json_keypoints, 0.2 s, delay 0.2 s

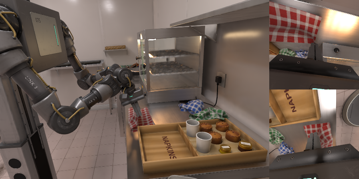R 517 -45 97, 30 1 -95, -95 -5 -30, 2. L 502 206 97, 54 8 -84, -4 100 6, 1. Base. Camera 507 -785 456, 0 95 -30, 100 -2 -7
{"right": {"points": [480.7, -47.1, 211.1, 526.9, -44.7, 99.8, 506.2, -45.9, 93.3]}, "left": {"points": [436.8, 196.8, 196.7, 501.7, 216.6, 97.2, 502.6, 195.3, 95.8]}, "base": [0.0, 0.0, 0.000]}

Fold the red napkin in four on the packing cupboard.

{"right": {"points": [531.9, -45.6, 184.5, 566.9, -43.7, 69.3, 547.4, -44.6, 65.1]}, "left": {"points": [480.3, 193.6, 169.9, 540.8, 220.7, 69.2, 541.9, 198.1, 66.4]}}
